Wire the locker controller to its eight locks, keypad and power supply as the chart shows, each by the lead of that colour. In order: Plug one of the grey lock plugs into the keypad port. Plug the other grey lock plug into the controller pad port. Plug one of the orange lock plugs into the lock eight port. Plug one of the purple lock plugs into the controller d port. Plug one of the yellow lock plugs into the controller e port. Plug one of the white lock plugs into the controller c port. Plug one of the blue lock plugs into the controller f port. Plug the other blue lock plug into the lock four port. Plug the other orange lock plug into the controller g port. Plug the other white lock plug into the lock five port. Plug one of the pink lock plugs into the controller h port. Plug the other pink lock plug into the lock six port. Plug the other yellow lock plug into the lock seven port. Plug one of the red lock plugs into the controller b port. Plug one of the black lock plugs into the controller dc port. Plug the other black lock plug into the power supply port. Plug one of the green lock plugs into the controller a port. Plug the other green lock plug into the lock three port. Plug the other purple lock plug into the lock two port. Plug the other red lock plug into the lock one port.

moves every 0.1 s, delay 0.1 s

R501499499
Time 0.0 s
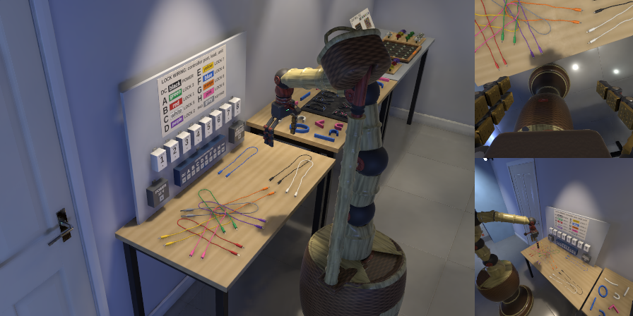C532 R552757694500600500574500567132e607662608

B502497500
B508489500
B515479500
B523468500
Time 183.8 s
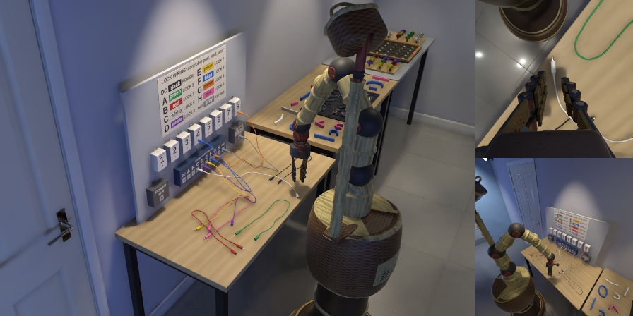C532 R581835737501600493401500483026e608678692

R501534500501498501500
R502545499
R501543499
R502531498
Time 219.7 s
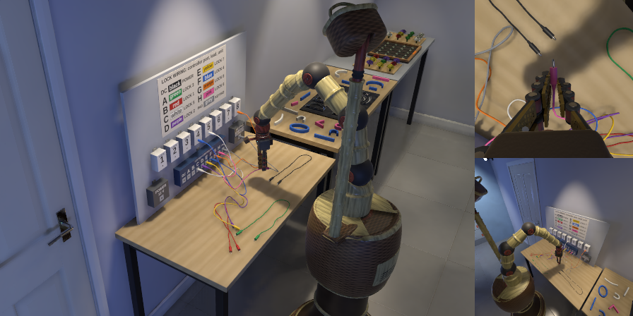C532 R538826757506600502529501404010e586685700

R485446514500467500500
R484458515500465500500
R483470515499464500500
R483480515499464500500
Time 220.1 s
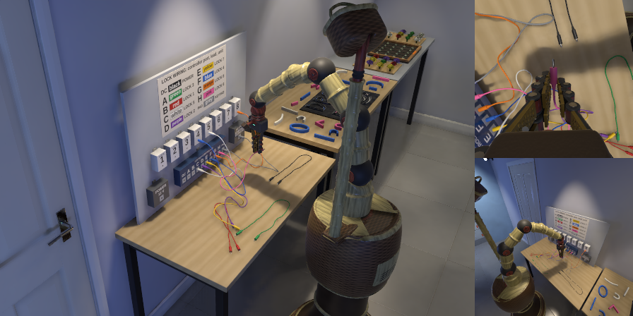C532 R531808763504600505571500430010e588680697

R483484515500464500500
R483486514500463500500
R484486514500463500500
R484486514500464501500
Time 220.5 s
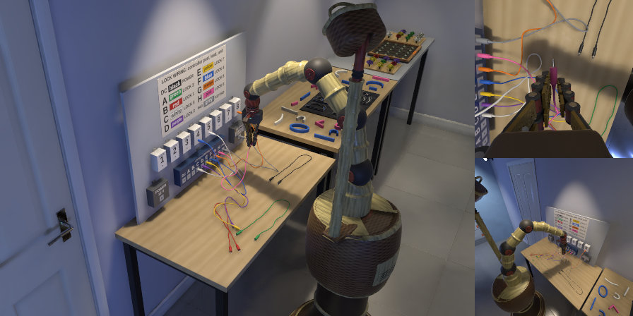C532 R523803770502600505597499476010e586682699

R484486514500464501500
R484486514500464500500
R483486515500464500500
R483487514500464501500
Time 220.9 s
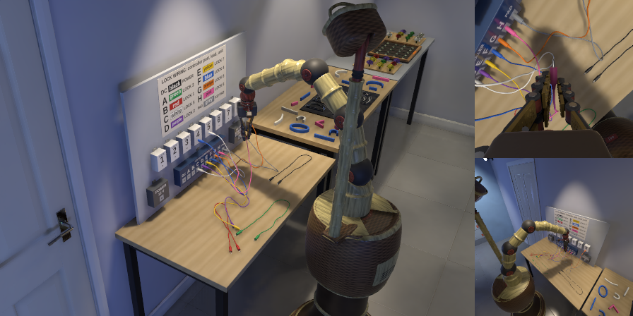C532 R515797776499600505596500528010e582684703

R483487515500464501500
R483486515500463500500
R482488515500465500500
R475495518500471501500
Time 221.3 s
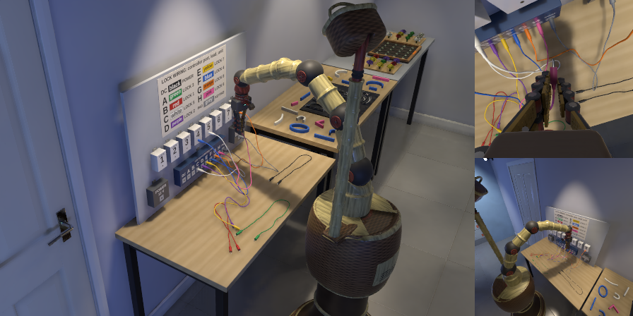C532 R507792782497600503569500573010e578688708

R470502521500479501500
R472504519501488500500
R479502514
R490499506
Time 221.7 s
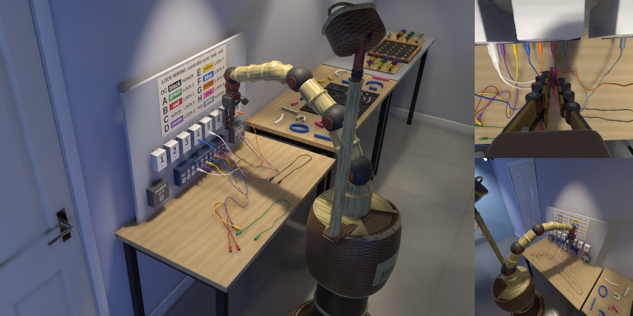C532 R495794790497600502552500585010e570698715

hold
hold
hold
hold
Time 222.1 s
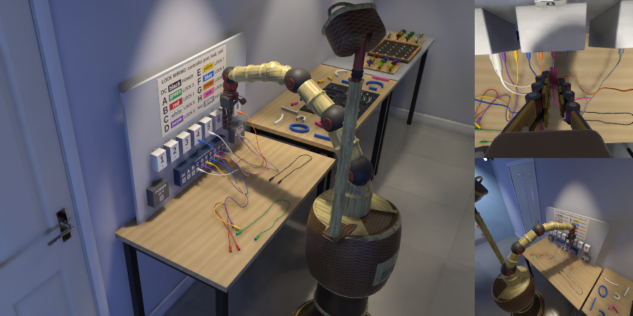C532 R495794790496600503553500585010e570698715

hold
hold
R498498503500498500500
R495498506499497501500
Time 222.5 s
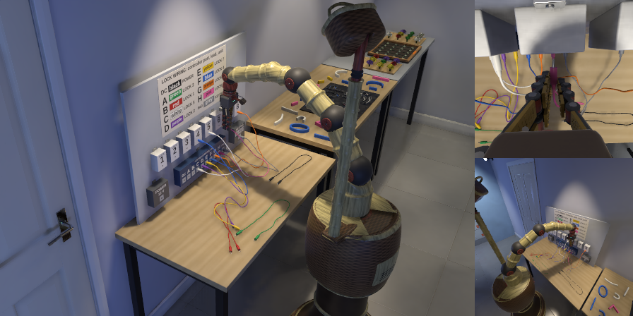C532 R494794791496600503552500586010e569699715

R493500507
R494500506500499500500
R495498504
R493497504
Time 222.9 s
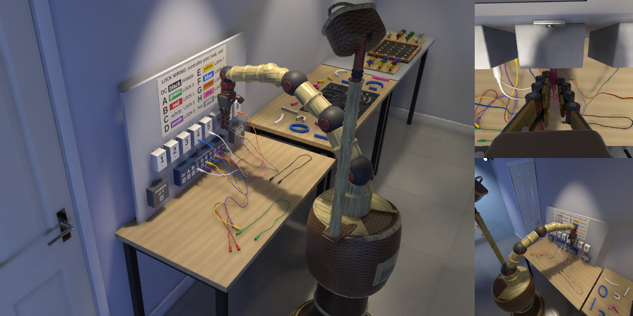C532 R491794793496600501550501587010e566703718

R492498506
R492498506
R491497507
R490497507
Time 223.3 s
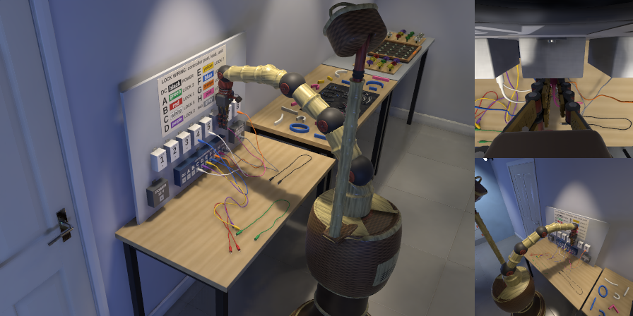C532 R489794794498600501550501587010e564707720

R493497506
hold
R496498504
R498498502
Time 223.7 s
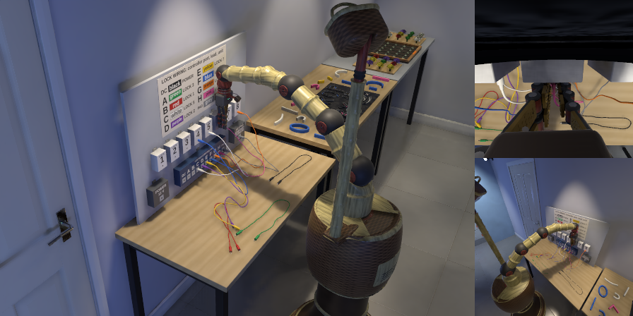C532 R489794794498600501550501587010e563708721

R499498502
hold
hold
R498498502501500502515
